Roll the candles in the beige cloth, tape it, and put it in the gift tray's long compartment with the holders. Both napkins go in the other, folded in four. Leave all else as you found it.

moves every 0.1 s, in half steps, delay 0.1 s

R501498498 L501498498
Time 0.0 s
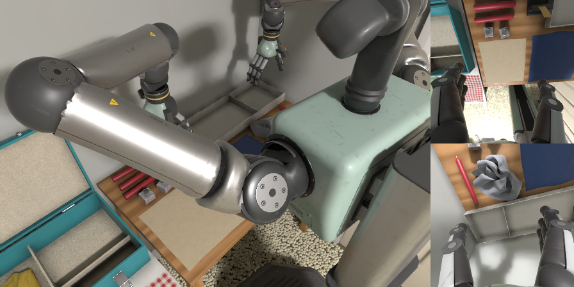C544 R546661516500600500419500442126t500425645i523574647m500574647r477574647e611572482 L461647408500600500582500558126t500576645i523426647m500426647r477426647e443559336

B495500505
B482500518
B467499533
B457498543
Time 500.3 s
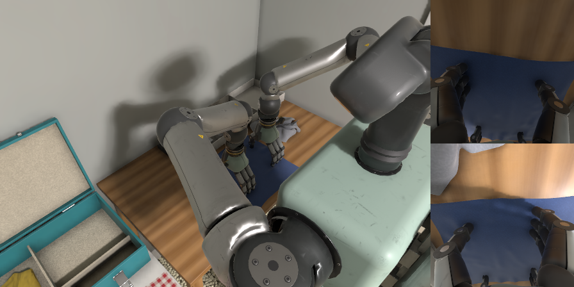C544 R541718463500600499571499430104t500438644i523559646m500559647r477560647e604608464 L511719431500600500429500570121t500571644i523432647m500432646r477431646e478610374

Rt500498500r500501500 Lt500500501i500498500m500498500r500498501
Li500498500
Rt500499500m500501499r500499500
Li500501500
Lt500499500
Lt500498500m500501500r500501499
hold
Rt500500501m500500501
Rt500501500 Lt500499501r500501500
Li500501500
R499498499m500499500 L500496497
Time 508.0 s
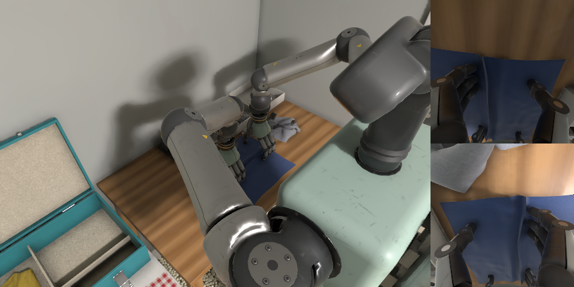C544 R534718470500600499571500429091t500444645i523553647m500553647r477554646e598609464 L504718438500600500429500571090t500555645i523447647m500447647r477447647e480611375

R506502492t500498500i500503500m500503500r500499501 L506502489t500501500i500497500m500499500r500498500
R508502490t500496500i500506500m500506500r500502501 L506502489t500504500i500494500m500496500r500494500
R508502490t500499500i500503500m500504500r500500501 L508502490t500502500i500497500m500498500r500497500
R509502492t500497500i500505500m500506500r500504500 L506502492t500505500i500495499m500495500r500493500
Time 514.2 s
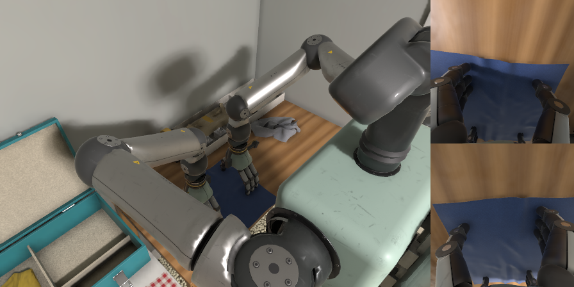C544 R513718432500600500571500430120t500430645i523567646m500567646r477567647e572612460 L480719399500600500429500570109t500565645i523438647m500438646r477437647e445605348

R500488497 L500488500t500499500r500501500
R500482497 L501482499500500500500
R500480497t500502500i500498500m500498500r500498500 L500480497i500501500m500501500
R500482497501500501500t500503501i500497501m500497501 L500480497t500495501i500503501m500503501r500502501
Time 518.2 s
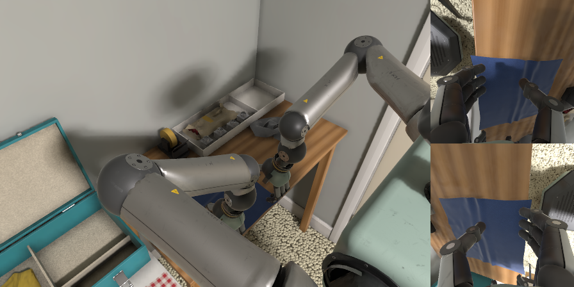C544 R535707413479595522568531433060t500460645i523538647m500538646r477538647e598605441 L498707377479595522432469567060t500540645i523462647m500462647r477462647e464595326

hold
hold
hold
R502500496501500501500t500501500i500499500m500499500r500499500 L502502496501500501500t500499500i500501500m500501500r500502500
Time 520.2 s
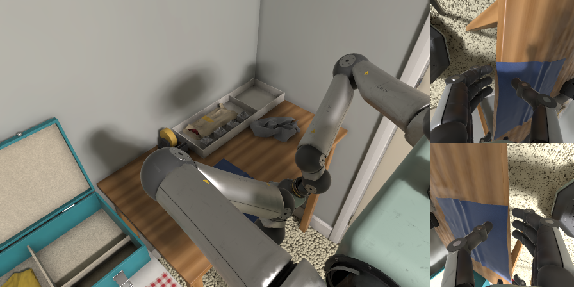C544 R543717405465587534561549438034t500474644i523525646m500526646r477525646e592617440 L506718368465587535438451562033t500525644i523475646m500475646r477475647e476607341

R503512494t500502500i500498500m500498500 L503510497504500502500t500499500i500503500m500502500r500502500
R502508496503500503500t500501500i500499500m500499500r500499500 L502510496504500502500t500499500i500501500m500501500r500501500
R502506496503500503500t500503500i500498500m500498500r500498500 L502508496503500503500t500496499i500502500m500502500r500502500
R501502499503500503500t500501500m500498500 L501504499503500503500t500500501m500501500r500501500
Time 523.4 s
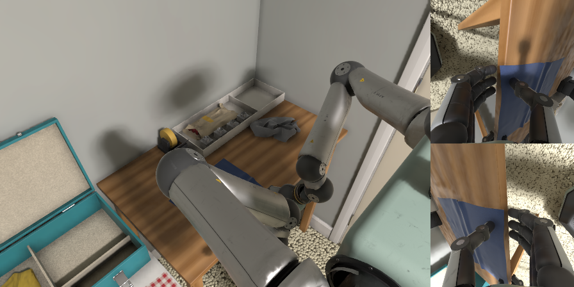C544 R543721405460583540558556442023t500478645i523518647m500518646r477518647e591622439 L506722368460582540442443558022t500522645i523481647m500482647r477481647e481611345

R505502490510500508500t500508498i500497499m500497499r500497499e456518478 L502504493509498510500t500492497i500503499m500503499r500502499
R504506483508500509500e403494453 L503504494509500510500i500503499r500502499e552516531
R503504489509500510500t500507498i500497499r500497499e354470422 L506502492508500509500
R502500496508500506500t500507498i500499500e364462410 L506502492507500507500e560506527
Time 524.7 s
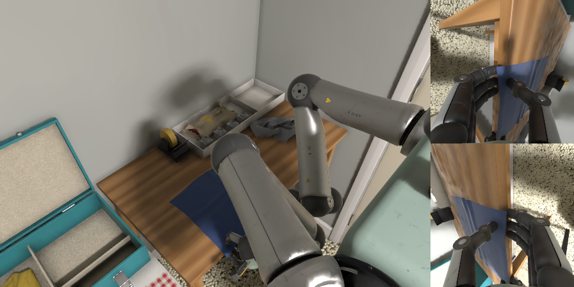C544 R543722405452574547552568448013t500483644i523514647m500514646r477514646e556618418 L507722367451572549450430551011t500516644i523487646m500487645r477486645e506614358

Rt500501500i500499500m500501500 L503502497i500499501
R503500494499500499500t500504499i500498500m500499500r500499500 L504502496499500499500e501494501
R503500494497500497500t500505498i500497499r500498499 L504500496497500497500i500501500
R503500494496500496500 L504500496496500496500
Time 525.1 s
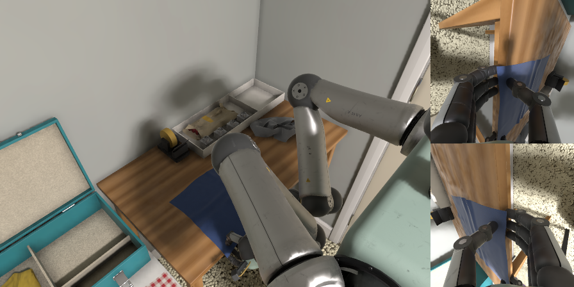C544 R543722405452574547552568448012t500483644i523512646m500513646r477513646e556618418 L507722367451572549449430551012t500516644i523486646m500487646r477486646e507614358

R506498495496500496500t500507498i500498499m500498499r500498499 L504500496496500496500t500495499m500501500
R506498492495500494500t500504499i500499500m500499500r500499500 L503498494495500494500t500496499
R505498493495500494500t500504499e527474524 L503498494495500494500t500495499r500501500
R505498493493500493500t500505498e538476533 L503498494495500494500
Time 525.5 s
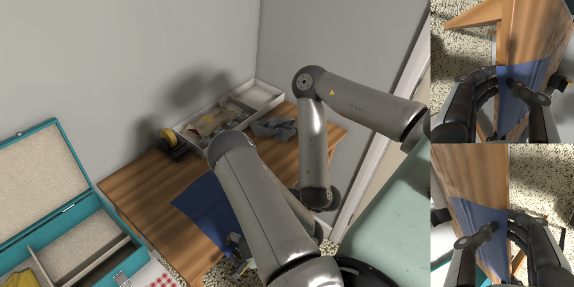C544 R544721405454576545554565446008t500485644i523510645m500511645r477511645e560613421 L507722367453575547447433553011t500516644i523487646m500487646r477486646e504611357

R505496493493500493500t500506498i500499500m500499500r500499500e540480532 L504498496493500493500t500495499i500501500m500501500
R503496494492500494500t500507498i500498500r500498500e544480533 L503498497493500493500t500494498i500502500r500502500
R502496496490500492500t500506498i500498499m500498499e547478533 L500496497492500491500t500495498r500501500
R499496496492500491500t500506498i500498499m500498499r500498499e550484531 L500496497491500490500m500501500r500501500e442488469
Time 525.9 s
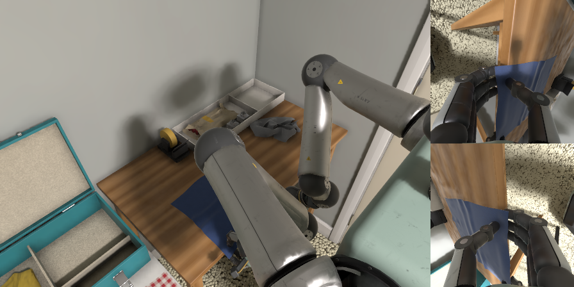C544 R544721404457580543557560444006t500487643i523509645m500510646r477510645e567609427 L508722367456578544445438555009t500514644i523488646m500488646r477487645e498608355

R499496496491500490500t500506498i500498499m500498499r500498499 L501496499491500490500t500497499
R499496496488500490500e550488531 L500496500491500490500t500497500m500501500r500501500
R500494497489498491500e552490528 L500496500491500490500t500497500i500501500m500502500
R500494497490498492500i500499500r500499500e543498523 L501494499492500491500t500496499i500502499r500502499
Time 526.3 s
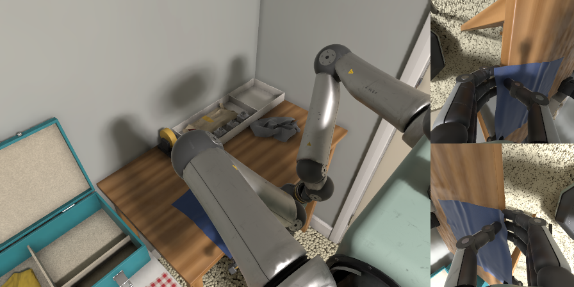C544 R544720404464586536560551439001t500490642i523507645m500509645r477508645e576605433 L507721367462584538440446560004t500511643i523489646m500489646r477488645e488604349

R499496499495500494500e533504516 L501496499495500494500t500495498i500503499m500503499r500503499e466496474
R500498497496500496500m500498500r500499500e525508513 L500498497496500496500t500495498i500503499m500503499e467506476
Rt500503499i500499500e514504506 L499498499
Lr500502500
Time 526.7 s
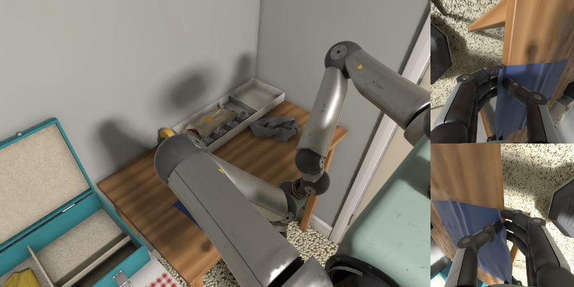C544 R544720404467589532563546437000t500492642i523506645m500509645r477507645e583606436 L508720367466588534438452562000t500508642i523491645m500490645r477490645e481603345

Rm500497499r500499500 Li500501500
Ri500499500
Li500501500m500503499
Lt500497499
hold
Rr500499500
Lr500501500
hold
Rm500496499 Li500501500
hold
Lm500504499
Rt500503499
Ri500499500
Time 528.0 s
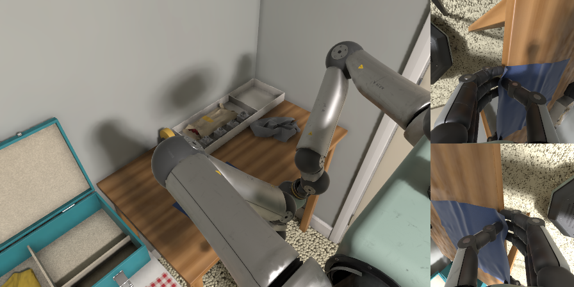C544 R544720404468589531563545437000t500493642i523504645m500509646r477505645e584606437 L507720367466588533438452562000t500507642i523494645m500490646r477493645e481603344

Lt500496499
hold
hold
Li500501500r500501500
hold
Lm500505499
hold
hold
Lt500496498
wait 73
R500494497e510506505 L501496499
R500490497499500499500e515506508 L500492497499500499500
R501486499e518502508 L500486497
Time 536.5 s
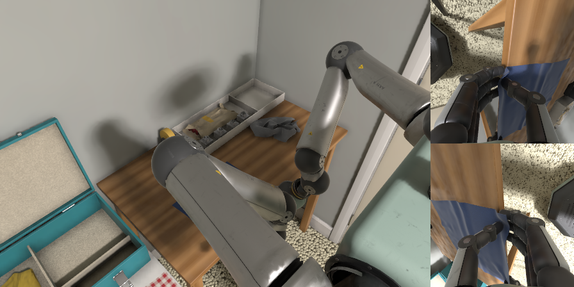C544 R544719404468589532563545437000t500493642i523504645m500509646r477505645e584606437 L507720367466588533438452562000t500506642i523495645m500490646r477494645e481603344

R499480499499500499500e518500508 L501480499500500497500
R499474499497500497500e518494508 L500474500499500496500
R500472500499500496500e518490505 L499472499497500497500
R497468500499500496500e520496507 L499470499497500497500
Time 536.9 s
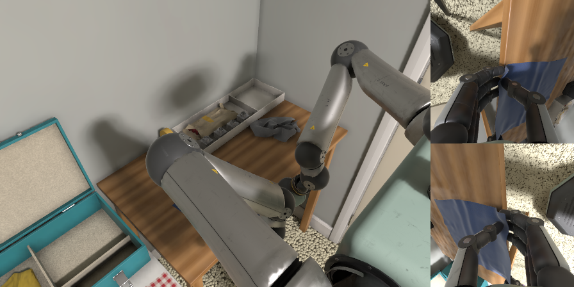C544 R544716404469590530564544436000t500493642i523504645m500509646r477505645e588606438 L508717367468589533437454562000t500506642i523495645m500490646r477494645e479599342

R499468499496502496500e518490505 L500470500496500496500
R499470499496502496500e515476502 L499468501496500496500
R497470500496500496500 L499468499496500496500
R497468500496500496500 L499468499496500496500
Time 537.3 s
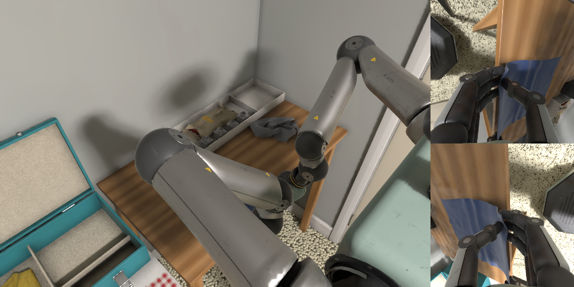C544 R543709404472592528565539435000t500493642i523504645m500509646r477505645e592603439 L507710367471591530435458564000t500506642i523495645m500490646r477494645e476593338

R497468500496500496500 L499468501495500494500
R497466500495500494500 L499468501495500494500
R497464503493500493500 L497464503495500494500
R496462504493500493500 L496464501492500494500
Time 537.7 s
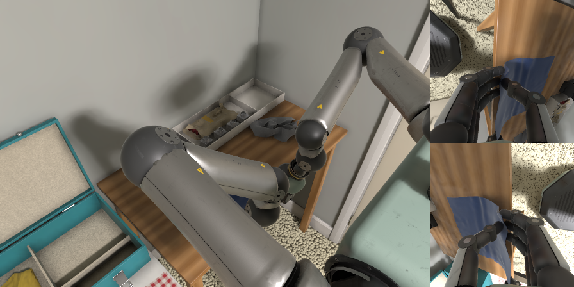C544 R543702405476594525566535434000t500493642i523504645m500509646r477505645e595597439 L507703368474593527434463565000t500506642i523495645m500490646r477494645e473587332

R494464503492500494500 L494464503490500492500
R494466503490500492500 L494466503492500491500
R494468505492500491500 L494468505492500491500e487478471
R493474507493500493500e506474495 L493476507493500493500e495482480
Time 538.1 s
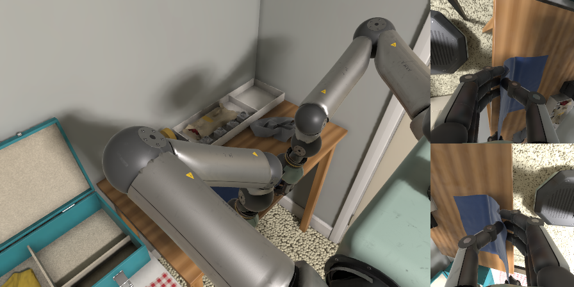C544 R542695406481596519568527432000t500494642i523504645m500509646r477505645e600592439 L506695369480596521432471567000t500506642i523495645m500490646r477494645e469581325

R493480507493500493500e505474493 L493480507493500493500e491488481
R491484508492500491500e502484496 L493484507492500494500
R488486511492500491500e501492499 L488486511493500493500
R485488513492500494500 L485488513493500493500
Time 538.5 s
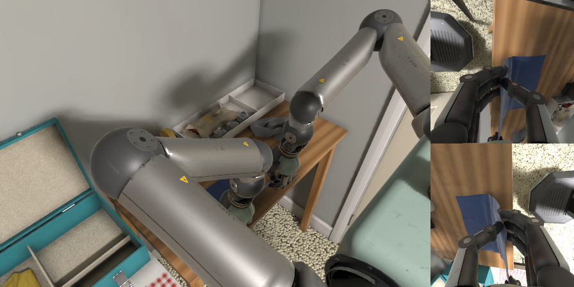C544 R540690408487598513570518431000t500494642i523504645m500509646r477505645e601586438 L504691370485598515431479569000t500506642i523495645m500490646r477494645e468578321

R484488515492500494500 L484488515493500493500
R482490516493500493500 L482490516493500493500
R479492519493500493500 L479492519493500493500
R478494520493500493500 L478494520492500494500
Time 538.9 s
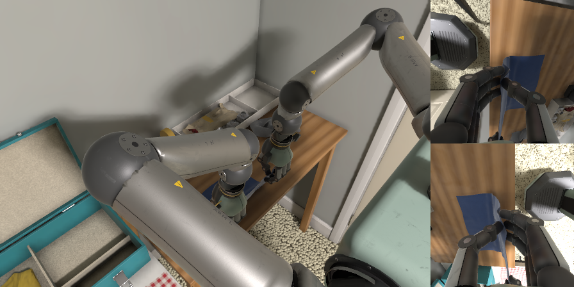C544 R537688411492599508570511430000t500494642i523504645m500509646r477505645e601586438 L501689373490599511430485570000t500506642i523495645m500490646r477494645e466578319

R478494520495500494500 L479494522492500494500
R481496520495500494500 L481496520493500493500
R481498520492500494500 L481498517493498493500
R479502519492500494500 L481502517493498493500
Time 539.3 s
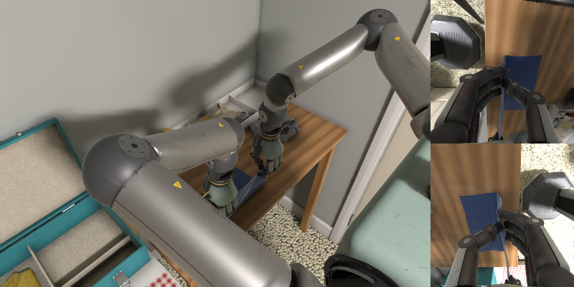C544 R532687416498600502571503429000t500493642i523504645m500509646r477505645e598586437 L496688379496600504430494571000t500506642i523495645m500490646r477494645e466579319

R479506519495500494500 L481506520493500493500
R479510522495500494500 L476510522493500493500
R478512523493500493500 L476512522495500494500
R476514522493500493500 L478514520495500494500
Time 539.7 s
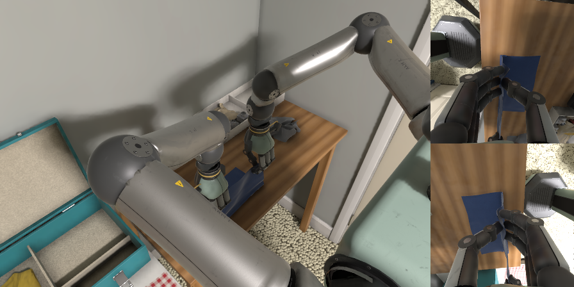C544 R528688420502600497571497429000t500493642i523504645m500509646r477505645e593588436 L492689383501600499429501571000t500506642i523495645m500490646r477494645e466582322

R478514520495500494500e459512488 L479514522495500494500
R481516520495500494500e461510487 L481516520493500495500
R482516519495500494500 L481518517493500495500
R482516516496500496500 L482516516495500494500
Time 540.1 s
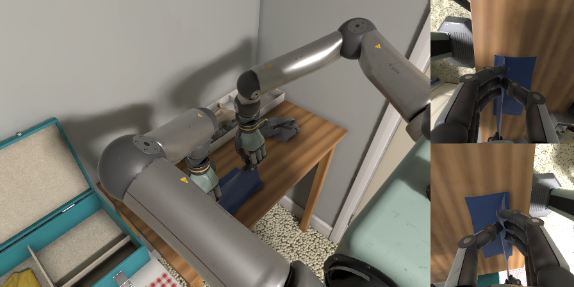C544 R523692425507599492570489430000t500493642i523504645m500509646r477505645e585590434 L486692388506600495429508570000t500506642i523495645m500490646r477494645e468586327

R484518515496500496500 L484516515495500494500
R485518513496500496500 L485520513496500496500
R488520514496500496500 L485522513496500496500
R487524512493500495500 L487524512495500494500
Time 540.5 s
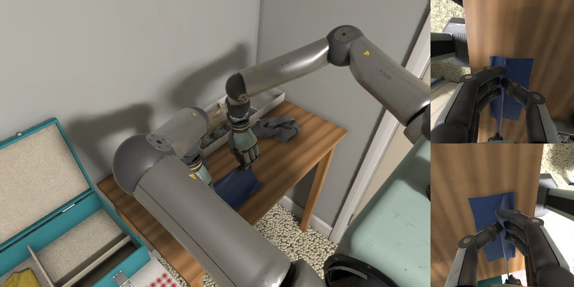C544 R518696429512598487570483431000t500493642i523504645m500509646r477505645e578594432 L482697392510599489430515570000t500506642i523495645m500490646r477494645e471590332

R487526512493502495500 L487526512495500494500
R490528512496500496500 L487528512496500496500e520540531
R488528511496500496500 L488528511496500496500e518546529
R490526509496500496500 L490526509496500496500
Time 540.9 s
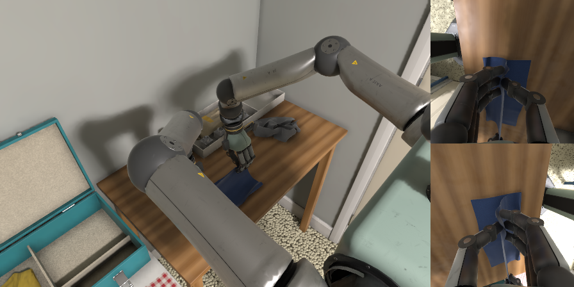C544 R515702432516597483569477431000t500493642i523504645m500509646r477505645e571599429 L479703395514598485431521569000t500506642i523495645m500490646r477494645e474597337

R491524508497500497500 L491524508497500497500
R494520505497500497500 L494520505497500497500e523538522
R496514504 L496516504e522536518
R497508503e484522485 L499508501499498499500e518524514
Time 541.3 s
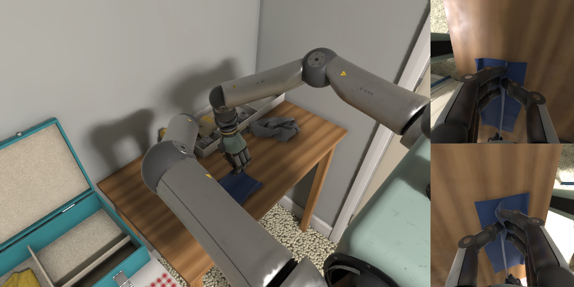C544 R513708435519596480568472432000t500493642i523504645m500509646r477505645e564605424 L477709397517597482432525569000t500506642i523495645m500490646r477494645e477604342

R500502500500500500500 L499502499
hold
hold
hold
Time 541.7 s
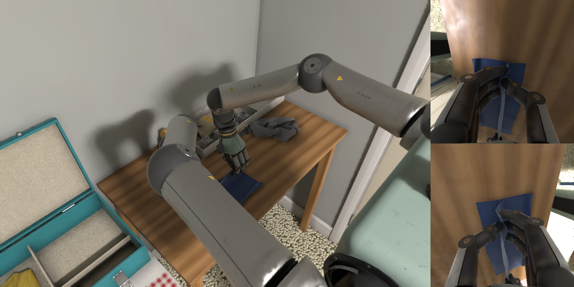C544 R512709435519596479568472432000t500493642i523504645m500509646r477505645e562607423 L476710398518597482431526568000t500506642i523495645m500490646r477494645e479607343

hold
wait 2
R504500496
hold
R504498499
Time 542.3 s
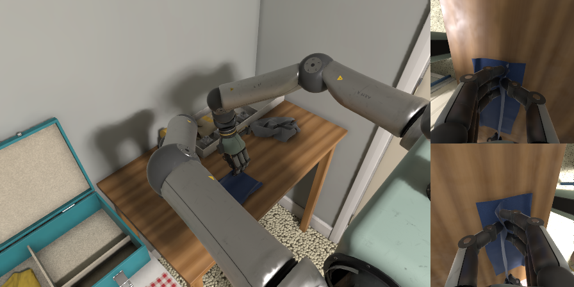C544 R512709435519596479568472432000t500493642i523504645m500509646r477505645e562607424 L476710398518597482431526568000t500506642i523495645m500490646r477494645e479607343

hold
hold
hold
R501500499r500499500 L501500499
R499504499 L500504500
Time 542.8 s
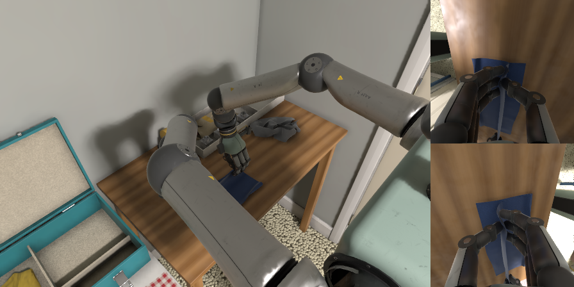C544 R513709435519596479568472432000t500493642i523504645m500509646r477505645e563607424 L476710398518597482431526568000t500506642i523495645m500490646r477494645e479607343

R497508500503500500500 L497510500501502501500
R497512503504500502500 L496512501
R496514504504500504500 L496514504503500503500
R494514505504500504500 L494516505
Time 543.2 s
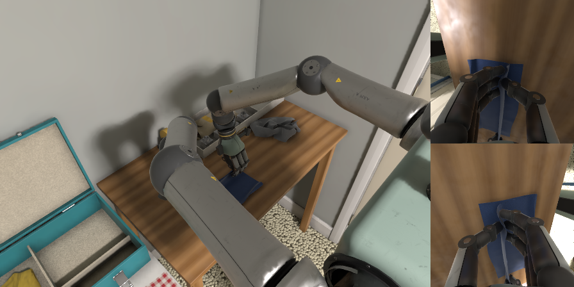C544 R512712436518596481568474432000t500493642i523504645m500509646r477505645e562608423 L475713399517597482432525569000t500506642i523495645m500490646r477494645e479608344

R494514505504500504500 L493516504503500503500
R493516504506500503500 L493514504503500503500
R494512503 L494512503503500503500
R497508503503500503500 L497510503t500496499
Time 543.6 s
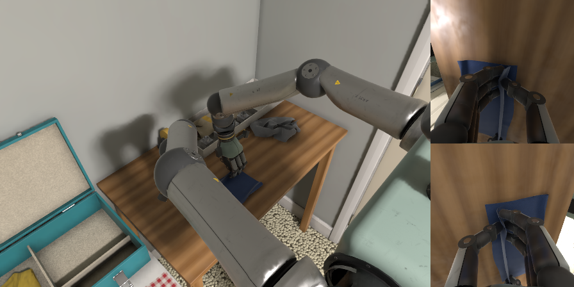C544 R510715438516597484569477431000t500493642i523504645m500509646r477505645e562611423 L474716401516597484431523569000t500506642i523495645m500490646r477494645e481611345

R500504500t500499501i500503501m500498499r500503501 L500506500501500501500t500499500i500498501m500502499r500498501
R501502499t500496502i500505501m500501500r500505501 L501502499t500503501i500496501m500500499r500496501
Rt500490503i500511502m500506500r500510502 Lt500510502i500491502m500495500r500491502
Rt500486503i500513502m500510501r500513502 Lt500515502i500488501m500491500r500489501
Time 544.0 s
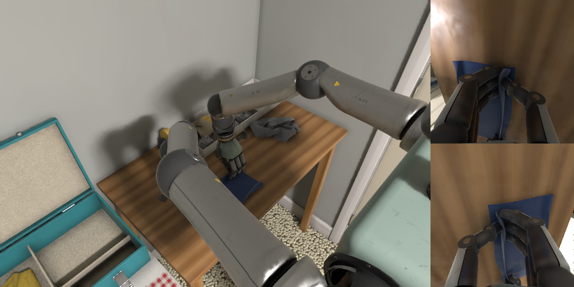C544 R509717439515598485569479431000t500492643i523507645m500510646r477508645e561612423 L473718401514598485431521569000t500507643i523493645m500490646r477492645e481612345

Rt500485502i500514501m500513501r500514501 Lt500516502i500487501m500488501r500487501
Rt500488501i500511500m500510500r500511500 Lt500515501i500489500m500489500r500489500
Rt500490501 Lt500514501m500493500
Rt500492500 Lt500513501i500496500r500496500
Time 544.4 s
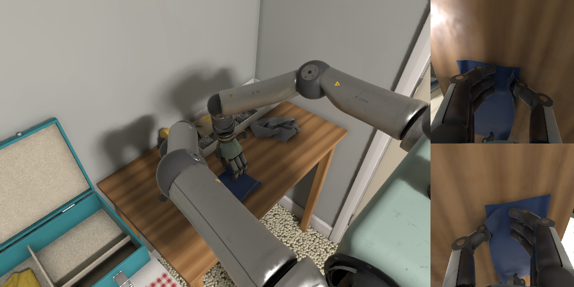C544 R509716438515598485569479431025t500479645i523522646m500522647r477522647e561611423 L473717401514598485431521569024t500520644i523479646m500478647r477479646e481612345

Rt500493500 Lt500511501
Rt500493500 Lt500510501
Rt500494501
Lt500507502
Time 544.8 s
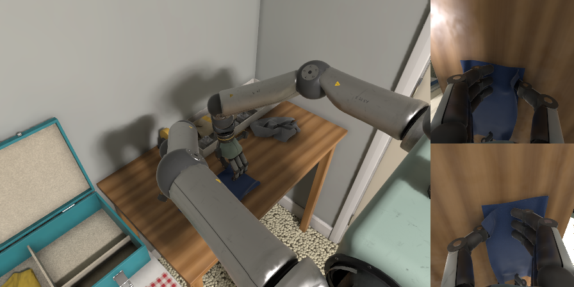C544 R509716438515598485569479431031t500475644i523524646m500524646r477524646e561611423 L473717401514598485431521569032t500526644i523477646m500476647r477476646e481612345

hold
hold
Lt500505503
Rt500496502
Rt500497502
Lt500505502
hold
hold
Lt500505502
hold
Lt500505502
hold
Rt500497501 Lt500504501
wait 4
R503502497504500502500 L503504494501500501500
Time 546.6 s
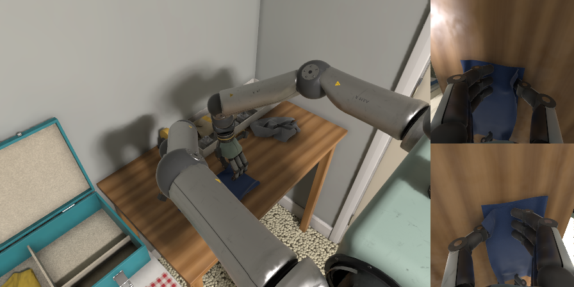C544 R509716439514598485569479431032t500474645i523524646m500524646r477524646e561611423 L473717402514598485431520569032t500526645i523477646m500476647r477476646e481612345

R503500497507500505500 L503502494505500506500
R503498497511500509500 L502498496509500510500
R503496497511500512500 L500496497512500510500t500504500e469494474
R501496499511500512500 L500494500511500509500
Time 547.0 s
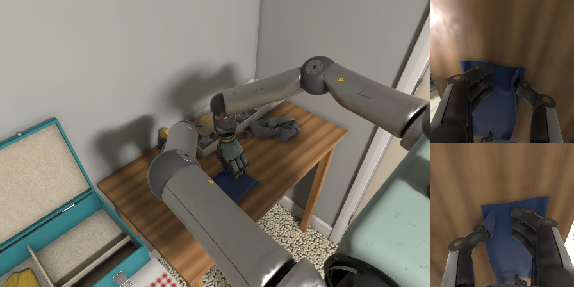C544 R509716439511599490570485430033t500473645i523524646m500524646r477524646e565609426 L473717402509599489430514570034t500528646i523477646m500476647r477476646e477610342

R500496500508500509500t500501499i500501500m500501500 L499494501510500508500t500499499i500499500r500499500
R496496504507500507500 L494496505508500506500t500497499
R491498508505500506500r500501500 L491498508505500506500m500499500
R490498512506500503500 L488500511504500504500i500499500
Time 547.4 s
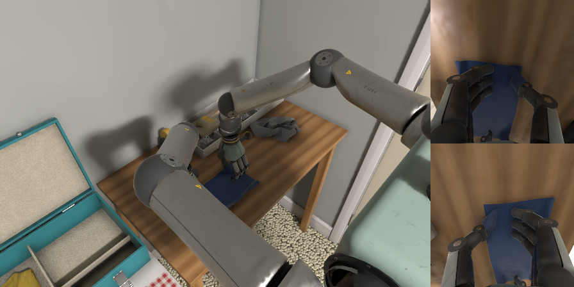C544 R508716439504600496571495429034t500473645i523524646m500524646r477524646e571607430 L472716403504600496429505571035t500529645i523476646m500476647r477476646e473608338

R488500514506500503500m500501500 L485500513504500504500t500499500r500499500
R485500513504500504500 L484500515504500504500
R484500515504500504500i500501500r500501500 L485500516504500504500i500499500m500499500
R485498516504500504500 L484500515504500504500
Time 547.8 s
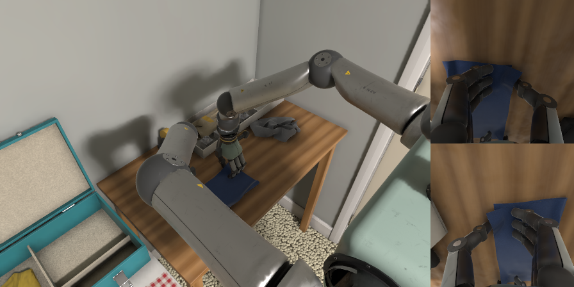C544 R506716442501600500571499429034t500473645i523525646m500525646r477525647e570608429 L469716406500600499429501571034t500527645i523475647m500475647r477475647e474609339

R485498513503500503500t500499500m500501500 L485498513t500501500i500499500r500499500
R487498512503500503500 L488498511503500503500
R491498508t500498500i500502500m500502500r500502500 L490498509t500502500i500498500m500499500r500498500
R494494505501500501500t500498500m500502500 L490494507503500503500t500502500m500498500
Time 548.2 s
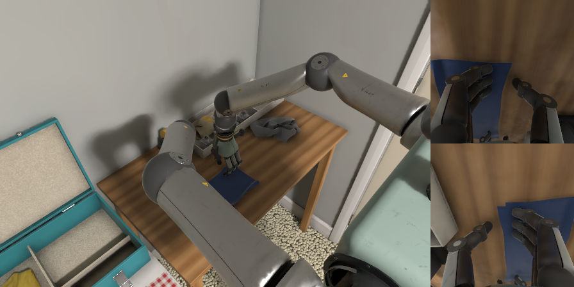C544 R502716446499600502571502429035t500473645i523526646m500526646r477526647e568609428 L465716410498600501429498571035t500527645i523474647m500474647r477474647e476610341

R494486505501500501500 L493486504
R494478505t500497500i500503500m500503500r500503500 L494478503t500503500i500497500m500497500r500497500
R496472504501500501500t500498500i500502500m500501500r500502500 L493472501t500501500i500499500m500499500r500499500
R499470501t500496500i500504500m500503500r500504500 L493470501503500500500t500504500i500496500m500496500r500496500
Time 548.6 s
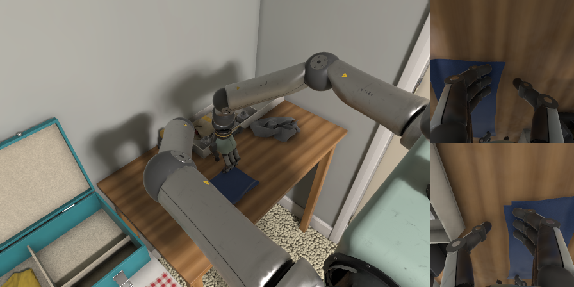C544 R500713448497600503571504429039t500471645i523528647m500528647r477528647e567608427 L463714412497600502429496571039t500529645i523472647m500472647r477472647e477609342

R499470501t500498500i500501500m500501500r500501500 L494472500t500501500i500499500m500499500r500499500
R497476500501500501500t500496500i500504500m500504500r500504500 L497478500t500505500i500496500m500496500r500496500
R499482499 L499482499
Lt500503500
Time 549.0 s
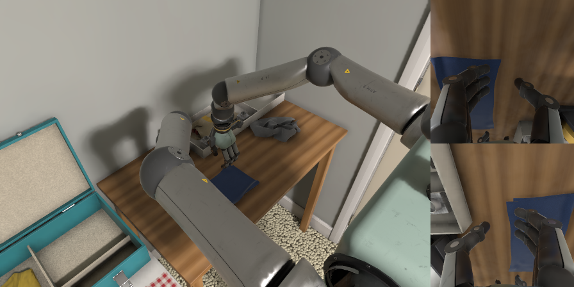C544 R499708449497600503571504429044t500468645i523530647m500530647r477530647e568605428 L461709412496600504429495571043t500531645i523470647m500470647r477470647e476606341

R501496499r500501500
hold
hold
R502498496500502500500t500498500i500501500m500502500r500502500 L500496494
R502496493499506499500 L499494490
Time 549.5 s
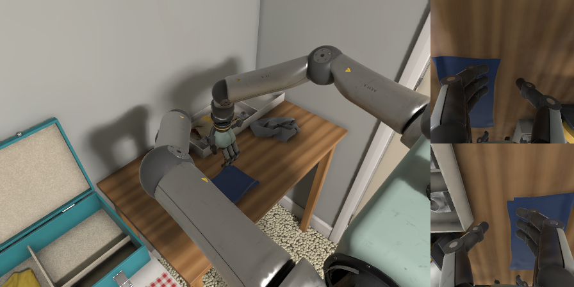C544 R499707449496600503571505429049t500466645i523533647m500532647r477533647e568604428 L461708412497600503429495571049t500534645i523468647m500468647r477467647e476605341

R503496489499512499500t500495500i500505500m500505500r500505500 L496490484499500499500
R501496486499518499500t500498500i500502500m500502500r500501500 L494486478
R501496483499522499500t500496500i500504500m500504500r500504500 L490482474499500499500
R501496480499526499500t500498500i500501500m500501500r500501500 L490480471497500497500
